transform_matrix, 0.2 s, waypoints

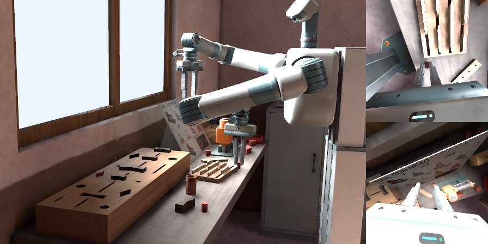R 558 -243 290, 0 0 -100, -64 -77 0, 47. L 311 -51 31, 0 0 -100, 96 -29 0, 15. Base. Camera 302 1882 528, 13 -98 -17, -99 -14 2
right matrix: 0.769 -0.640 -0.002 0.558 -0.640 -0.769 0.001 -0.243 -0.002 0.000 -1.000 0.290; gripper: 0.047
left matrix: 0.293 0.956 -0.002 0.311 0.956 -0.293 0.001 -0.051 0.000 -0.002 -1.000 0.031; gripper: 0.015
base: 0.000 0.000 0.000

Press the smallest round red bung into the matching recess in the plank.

left matrix: 0.293 0.956 -0.002 0.310 0.956 -0.293 0.000 -0.052 0.000 -0.002 -1.000 0.031; gripper: 0.000
